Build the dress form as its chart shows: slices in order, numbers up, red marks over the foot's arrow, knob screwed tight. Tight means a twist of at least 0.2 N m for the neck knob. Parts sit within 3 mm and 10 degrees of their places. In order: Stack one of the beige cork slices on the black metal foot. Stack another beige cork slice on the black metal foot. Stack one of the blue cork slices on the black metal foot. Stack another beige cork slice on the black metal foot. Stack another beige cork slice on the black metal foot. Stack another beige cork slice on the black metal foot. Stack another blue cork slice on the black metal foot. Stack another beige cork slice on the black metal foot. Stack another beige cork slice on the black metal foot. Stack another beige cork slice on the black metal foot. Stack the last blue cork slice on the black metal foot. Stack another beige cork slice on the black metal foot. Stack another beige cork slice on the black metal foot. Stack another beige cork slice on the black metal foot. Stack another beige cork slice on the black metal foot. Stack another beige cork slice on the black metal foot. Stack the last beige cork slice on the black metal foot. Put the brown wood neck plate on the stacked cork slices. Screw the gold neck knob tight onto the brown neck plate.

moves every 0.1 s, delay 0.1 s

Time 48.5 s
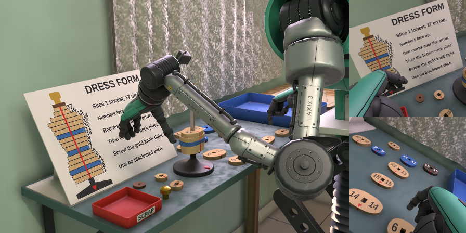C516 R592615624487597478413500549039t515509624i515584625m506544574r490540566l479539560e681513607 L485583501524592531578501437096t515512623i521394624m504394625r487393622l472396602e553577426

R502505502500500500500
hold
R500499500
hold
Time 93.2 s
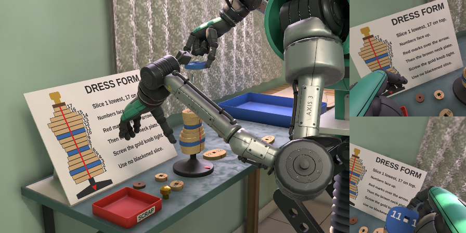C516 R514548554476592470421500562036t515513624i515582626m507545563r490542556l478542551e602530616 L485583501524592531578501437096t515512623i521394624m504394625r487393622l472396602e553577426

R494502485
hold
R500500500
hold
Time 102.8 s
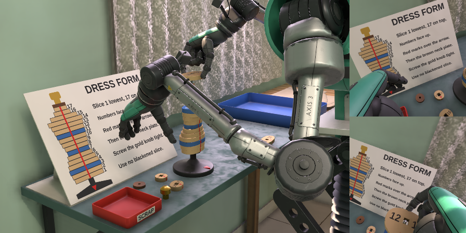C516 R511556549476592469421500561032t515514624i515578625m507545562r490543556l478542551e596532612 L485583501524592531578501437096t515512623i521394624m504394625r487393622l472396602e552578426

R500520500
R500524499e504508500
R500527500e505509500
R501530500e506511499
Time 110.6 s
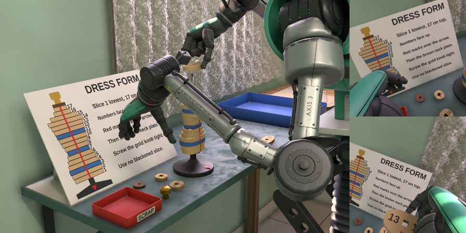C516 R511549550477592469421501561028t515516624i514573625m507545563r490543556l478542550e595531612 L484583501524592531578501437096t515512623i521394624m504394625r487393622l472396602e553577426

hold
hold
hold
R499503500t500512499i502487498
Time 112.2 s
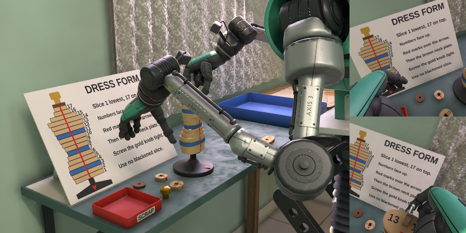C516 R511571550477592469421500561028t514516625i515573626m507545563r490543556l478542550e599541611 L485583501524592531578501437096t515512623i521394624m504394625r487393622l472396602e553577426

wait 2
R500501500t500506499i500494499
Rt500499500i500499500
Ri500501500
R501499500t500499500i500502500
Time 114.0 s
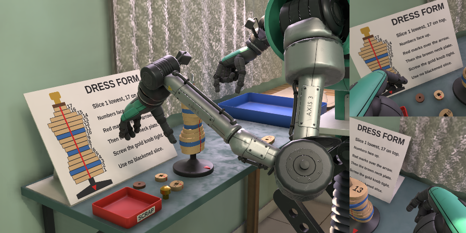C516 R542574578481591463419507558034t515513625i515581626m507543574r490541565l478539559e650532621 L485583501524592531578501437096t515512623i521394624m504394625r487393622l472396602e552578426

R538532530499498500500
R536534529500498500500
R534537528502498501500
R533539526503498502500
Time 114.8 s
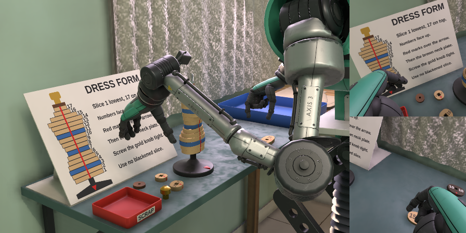C516 R570604600481592465416503554034t515513625i515581626m507543574r490540566l478539560e675521612 L485583501524592531578501437096t515512623i521394624m504394625r487393622l472396602e552578426

R516537511
R509528506
R504515503500500500500
hold
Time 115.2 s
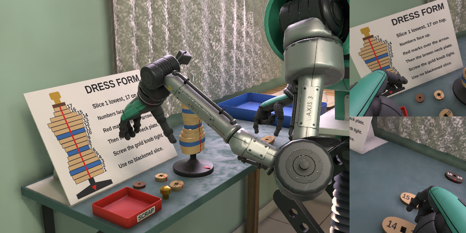C516 R575617605479592467415500553034t515513625i515581626m507543574r490540566l478539560e674524612 L485583501524592531578501437096t515512623i521394624m504394625r487393622l472396602e552578426

R500500500
hold
hold
R500507499t500505500i500495500
R500513499500499500500
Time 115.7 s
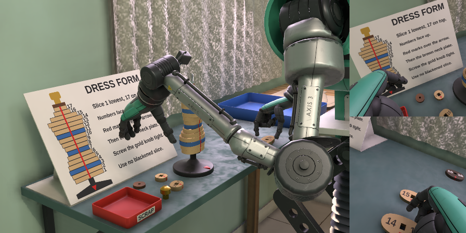C516 R575618605479592467415500553034t515513625i515580626m507543574r490540566l478539560e674525612 L485583501524592531578501437096t515512623i521394624m504394625r487393622l472396602e552578426

R500513499t500505500i500495500
R500507500t500505500i500494500
R500503500i500494500
Rt500504500i500493500
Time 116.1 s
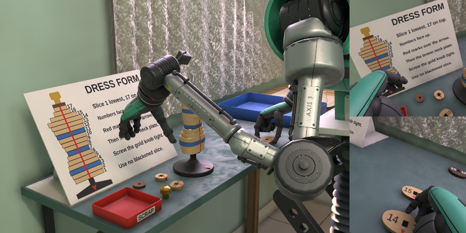C516 R575622604480592466415500552025t515519625i515575626m507543574r490540566l478539560e672527613 L485583501524592531578501437096t515512623i521394624m504394625r487393622l472396602e552578426

Rt500505500i500492500
R501500500t500503499i500495499
R500492499t501507499i501492498m500500499r500501498l501501499
R497481497t501511498i502488497m500500497r500500497l501500497
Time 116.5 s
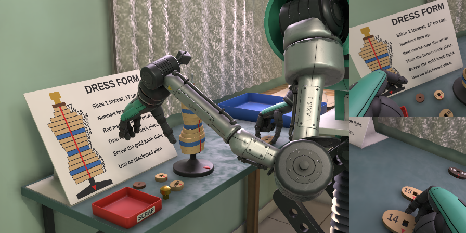C516 R575622605480592467415500552022t515520625i515572626m507543574r490540566l478539560e672527613 L485583501524592531578501437096t515512623i521394624m504394625r487393622l472396602e552578426

R488469490t501510498i501491498l501500497
R478464482501501501500t500506499i500495499m500500497r500500497l501500497
R469463475502501501500m500500497r500500497l500500497
R463464470503501501500t501507499i501493499m500500497r500500497
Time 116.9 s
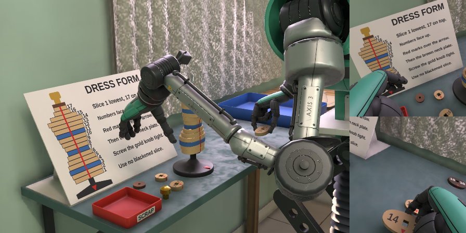C516 R569610600479592468415499553022t515521625i515571626m507543570r490540563l479539556e673524613 L485583501524592531578501437096t515512623i521394624m504394625r487393622l472396602e552578426

R460465468504502502500t501508498i501492498m500500497r500500497l500501498e475518511
R460465467504502502500t501510498i502491498m500500497l500501498e469519513
R462463469503502502500t500511498i501490498m500500497r500501498
R464460470502502502500t500512498i501489498m500500497r499501498l500501498
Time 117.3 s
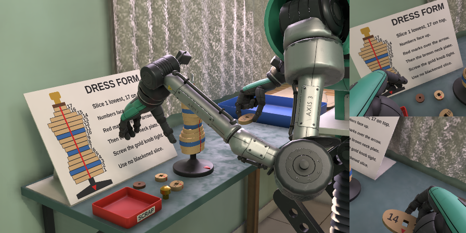C516 R554596587476593473416495555021t515521624i515571625m507543566r491540559l479540553e665530617 L485583501524592531578501437096t515512623i521394624m504394625r487393622l472396602e552578426

R466457472501503501500t501512498i501488498m500501498
R467455474500503500500m500501498r500501498
R469453476499503500500m500501499l500501499e449504508
R471451477498502499500
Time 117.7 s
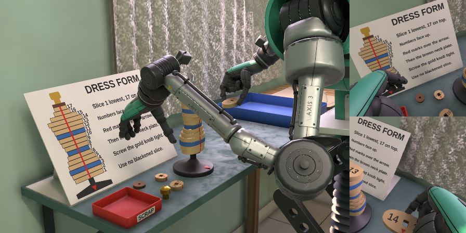C516 R540579576474593474419494558021t515521624i515571626m507544563r490541557l478541552e648537620 L485583501524592531578501437096t515512623i521394624m504394625r487393622l472396602e553577426

R472450478497502499500r499501499
R472451477496502498500
R470454475497502498500
R467458472497501498500e439486490
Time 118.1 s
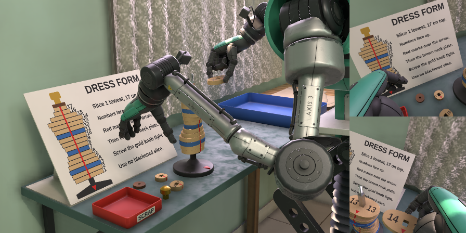C516 R527557566475592471421498561022t515521624i515571626m507545563r490542556l478542551e620535621 L485583501524592531578501437096t515512623i521394624m504394625r487393622l472396602e553577426

R465469468498501499500t500510498i501490498r500501500e441487485
R465481466t500509498i501491498e445490480
R470493469t500510498i501490498e457494481
R478500477t501509499i501491498e470498484
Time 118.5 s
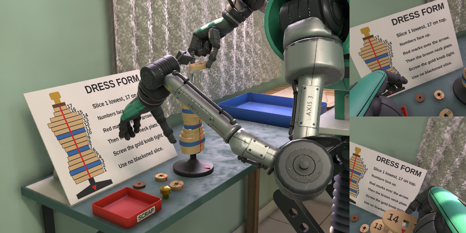C516 R515549554477592469421501561022t515521624i515571626m507545563r490543556l478542551e603531616 L485583501524592531578501437096t515512623i521394624m504394625r487393622l472396602e553577426

R488502488t501510498i501490498
R496501496500500501500t501512498i501489498
Rt501508499i501493499
Rt501506499i501495499m500500501r500500501l501500501
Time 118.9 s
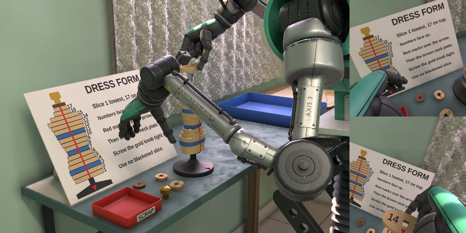C516 R511549550476592469421500562022t515521624i514571626m507545563r490543556l478542551e594530612 L485583501524592531578501437096t515512623i521394624m504394625r487393622l472396602e552578426

Rm500500502r500499502l501499502
R500501500m500500503
R500504499r500499502
R500508499
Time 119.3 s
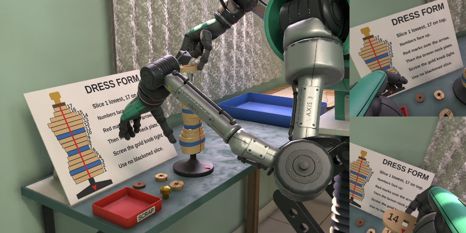C516 R511550550476592469421500562022t515521624i515572625m507545566r490542558l479541553e595531612 L485583501524592531578501437096t515512623i521394624m504394625r487393622l472396602e552578426

R500512499
R500516500
R500518500
R500519500
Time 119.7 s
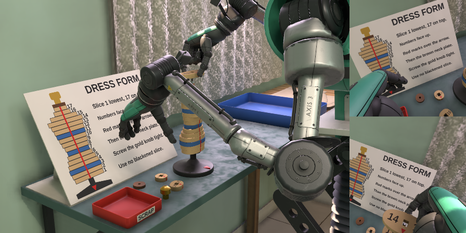C516 R511555550476592469421500561022t515521624i515572625m507545566r490541559l479541553e596534612 L485583501524592531578501437096t515512623i521394624m504394625r487393622l472396602e552578426

R501519500
R501522500
R500526500
R500525500t499505499l500500501
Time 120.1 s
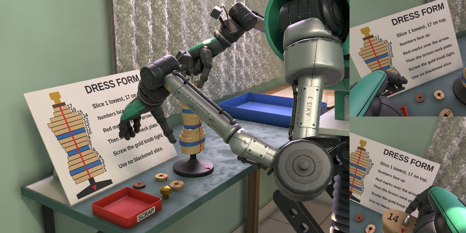C516 R511563549476592469421500561022t516521624i515572625m507545566r490541559l479541553e597537612 L485583501524592531578501437096t515512623i521394624m504394625r487393622l472396602e552578426

R500516500
R501506500e502499501
hold
hold
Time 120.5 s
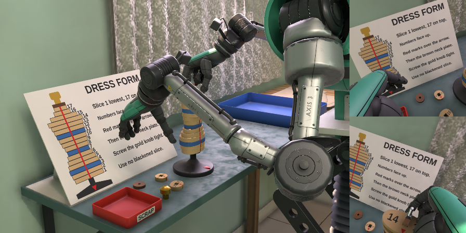C516 R511569550476592469421500562022t515521624i515572625m507545566r490541559l478541554e598540611 L485583501524592531578501437096t515512623i521394624m504394625r487393622l472396602e552578426

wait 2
R500500501t500504499i500495499
R500501500t500501500i500498500
Rt500499500i500501500
R501499501t500499500i500502500
R503494504t500498500i500502500
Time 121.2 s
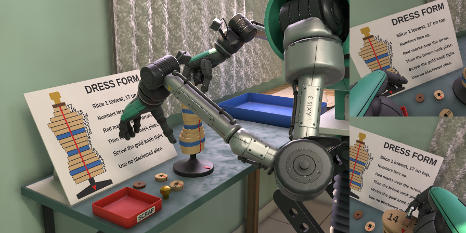C516 R511569550476592469421500562024t515519624i515573626m507545566r490541559l478541554e599539612 L485583501524592531578501437096t515512623i521394624m504394625r487393622l472396602e553577426

R506488508t500498500i500503500
R513484517t500496500i500505500m500500501r500500501l500500501
R520484526m500499504r500500502l500500502
R527491537498499498500m500499505l500500503
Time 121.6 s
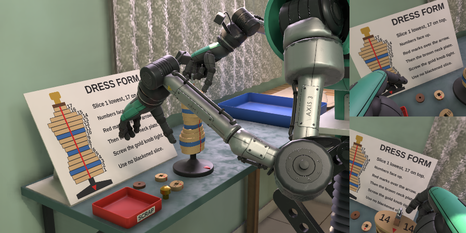C516 R514564554476592469421500562029t515516624i515577626m507545567r490541560l478541554e602538614 L484583501524592531578501437096t515512623i521394624m504394625r487393622l472396602e553577426

R531499543497499497500m500500505r500500502l500500502e555492521
R533507547495499496500m500500504r500500502l500500502e562492517
R532512547494499496500r500500502e563492512
R531518545493499495500r500500502e560493506
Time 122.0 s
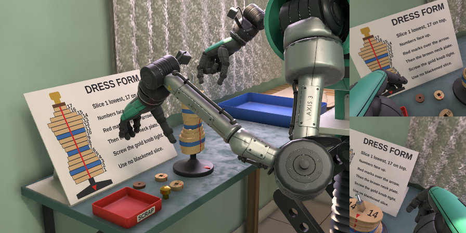C516 R527565571479591465421506561031t515515624i515578625m507544573r490541563l478541557e622535621 L485583501524592531578501437096t515512623i521394624m504394625r487393622l472396602e553577426

R530522543493499495500r500500502
R529527541494499496500l501499501
R529532540496498497500r500499501
R527535537499498499500r500499501
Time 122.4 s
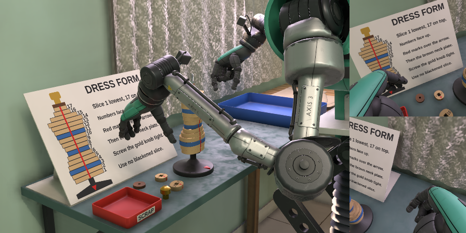C516 R539574588485589456420515558031t515515624i515578625m507544574r490541565l478540558e644532622 L485583501524592531578501437096t515512623i521394624m504394625r487393622l472396602e552578426

R526538535501499501500l500499501
R524541532503499502500
R524543530505499503500
R522544527506499505500
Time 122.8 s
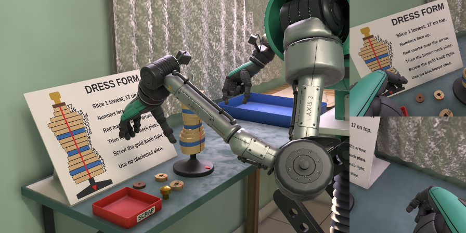C516 R549589601485589458419513557031t515515624i515578625m507544574r490540566l478539559e659530619 L485583501524592531578501437096t515512623i521394624m504394625r487393622l472396602e552578426

R521546526507499505500
R518546522506499505500
R516545519506499504500
R511538513
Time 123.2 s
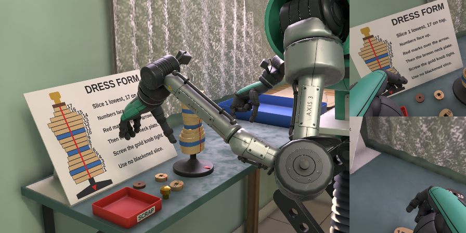C516 R557610613479592466417502556031t515515624i515578625m507544574r490540566l478539559e665531616 L485583501524592531578501437096t515512623i521394624m504394625r487393622l472396602e552578426

R506528507
R502515503
hold
hold
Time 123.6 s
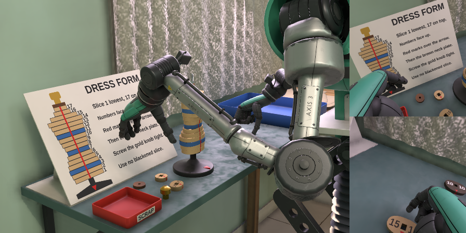C516 R559618615479592467417500556031t515515624i515578625m507544574r490540566l478539559e664534616 L485583501524592531578501437096t515512623i521394624m504394625r487393622l472396602e552578426

hold
hold
R500507501500499500500t500503500i500497500
R500514501500498500500t500505500i500495500
R501514500500498500500i500495500
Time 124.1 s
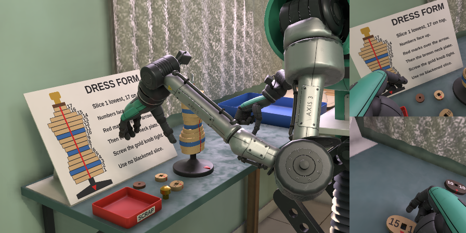C516 R559620615479592467416500555028t515517624i515576626m507544574r490540566l478539559e663535616 L485583501524592531578501437096t515512623i521394624m504394625r487393622l472396602e552578426

R500507500t500504500i500494500
R500503500t500504500i500494500
Ri500494500
R501501500500500500500t500504500i500494500
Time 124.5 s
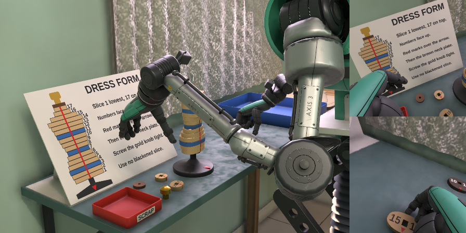C516 R559622615479592467416500554021t515521624i515571626m507544574r490540566l478539559e663536616 L485583501524592531578501437096t515512623i521394624m504394625r487393622l472396602e552578426

R501499499t500501500i500496499
R500491498t501503500i501494499
R498481496t500508499i501491498m500500498r500500498l501501498e502489502
R492468491t501509498i501492498m500500497r500500497
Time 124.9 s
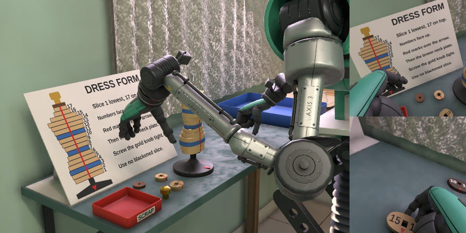C516 R559620615479592467416500554020t515521625i515569626m507544574r490540566l478539559e663536616 L485583501524592531578501437096t515512623i521394624m504394625r487393622l472396602e552578426

R486460483502501501500t500505499i500496499m500500497l501501497
R481457473504501502500t501506499i501495499m500500497r500500497
R477458467506501503500t501507499i501493499m500500497r500500497l500500498
R474459463507501504500t501508498i501492498m500500497l500500498
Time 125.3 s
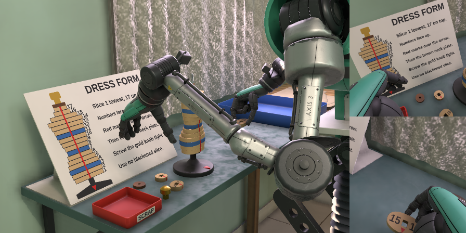C516 R553605607477593471417497555019t515522624i515569625m507544570r490540562l479540556e664532617 L485583501524592531578501437096t515512623i521394624m504394625r487393622l472396602e552578426

R473460463507502504500t500510498i501491498m500500497r500500497l500500498
R474459463506502504500t500511498i501490498m500500497l500501498
R474459464505502503500i501489498m500500497r500501497l500501498
R475458465502502501500t501511498m500500497l500501498e462512507
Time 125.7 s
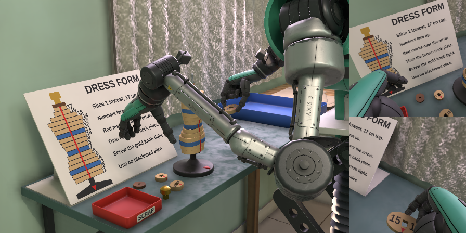C516 R543589592472594480418487556019t515523624i515569625m507544566r490540559l478541553e657536618 L485583501524592531578501437096t515512623i521394624m504394625r487393622l472396602e552578426

R476456467500502500500m500501498l500501498
R477455469497502499500i502489497r500501499
R477455470495501498500
R477454470494501497500
